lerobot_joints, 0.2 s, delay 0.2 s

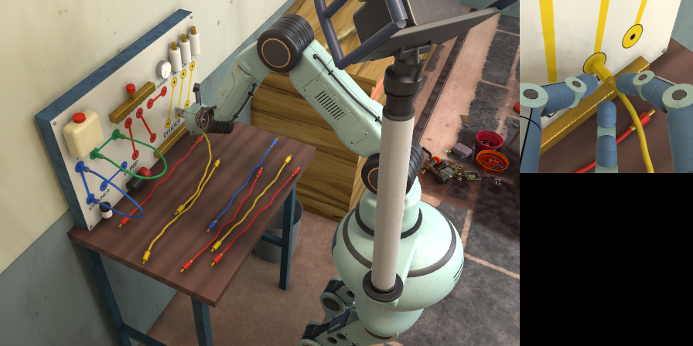R joints 1 37 108 -135 37 -71, 646 -122 960, 74 -44 -51, -67 -47 -57, 20, tips 0 -18 146, 16 9 147, -15 9 147. Torso joints 289. Base. Camera -132 911 1948, 32 -64 -70, -89 -45 1
{"j1.pos": 1.2, "j2.pos": 37.5, "j3.pos": 108.2, "j4.pos": -135.1, "j5.pos": 37.2, "j6.pos": -70.7, "grip.pos": 14, "thumb_x.pos": 0.0, "thumb_y.pos": -17.6, "thumb_z.pos": 146.4, "index_x.pos": 15.7, "index_y.pos": 9.2, "index_z.pos": 146.5, "middle_x.pos": -15.5, "middle_y.pos": 9.1, "middle_z.pos": 146.5, "t1.pos": 289.3, "forward.pos": 0.0, "left.pos": 0.0, "turn_left.pos": 0.0}

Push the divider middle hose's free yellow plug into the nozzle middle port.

{"j1.pos": 0.3, "j2.pos": 28.5, "j3.pos": 113.7, "j4.pos": -131.7, "j5.pos": 23.5, "j6.pos": -79.8, "grip.pos": 14, "thumb_x.pos": 0.0, "thumb_y.pos": -17.7, "thumb_z.pos": 146.4, "index_x.pos": 15.5, "index_y.pos": 9.2, "index_z.pos": 146.6, "middle_x.pos": -15.2, "middle_y.pos": 9.1, "middle_z.pos": 146.5, "t1.pos": 289.4, "forward.pos": 0.1, "left.pos": 0.0, "turn_left.pos": 0.0}
